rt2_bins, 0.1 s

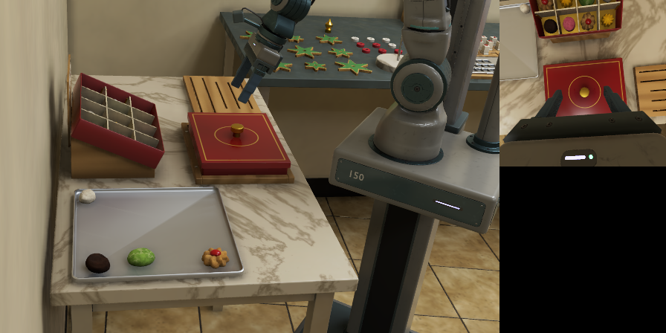R 148 -375 152, 26 -32 -91, -78 -62 0, 80. Base. Camera 1488 283 755, -80 -37 -47, -46 88 10

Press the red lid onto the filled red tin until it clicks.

0 128 127 129 128 128 128 70 128 128 128
